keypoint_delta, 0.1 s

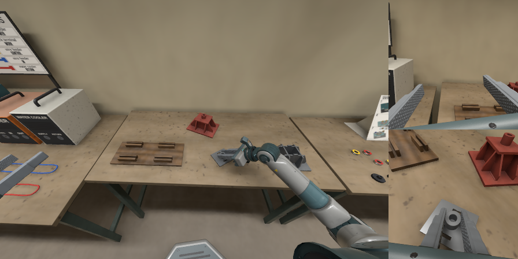R 159 608 448, -56 67 49, 66 0 75, 31. L -524 338 232, 11 7 99, 97 -23 -9, 128. Base. Camera 637, 0 68 73, 100 0 0

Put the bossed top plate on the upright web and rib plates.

R500499500520500523479500477 L500500500 B500500500
